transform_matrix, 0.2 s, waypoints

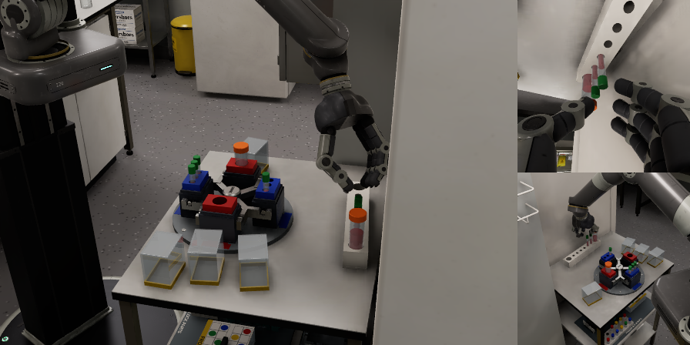R 774 216 993, 49 -25 -84, 58 81 9, 24, tips 0 -25 175, 30 22 178, 0 23 178, -30 22 178. Base. Camera 1343 -735 1637, -57 65 -50, 76 65 -2
matrix: -0.655 0.576 0.489 0.774 0.527 0.812 -0.251 0.216 -0.542 0.093 -0.835 0.993; gripper: 0.024; thumb: 0.000 -0.025 0.175; index: 0.030 0.022 0.178; middle: 0.000 0.023 0.178; ring: -0.030 0.022 0.178
base: 0.000 0.000 0.000

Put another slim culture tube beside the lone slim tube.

matrix: -0.654 0.576 0.491 0.774 0.527 0.812 -0.250 0.217 -0.543 0.095 -0.835 0.993; index: 0.030 0.022 0.177; middle: 0.000 0.022 0.178; ring: -0.030 0.023 0.178
